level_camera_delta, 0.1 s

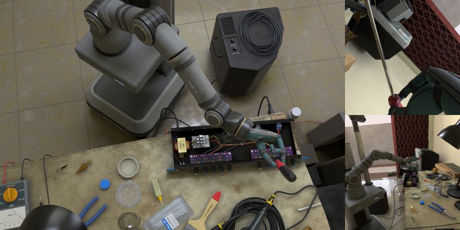R 294 888 143, 34 -1 -94, 94 -9 34, 6, tips 13 25 104, 13 50 106, 6 38 53. Camera 1806, 0 95 30, 100 0 0

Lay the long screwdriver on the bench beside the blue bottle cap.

R495482525477496495494t502516495i502484494m500500500
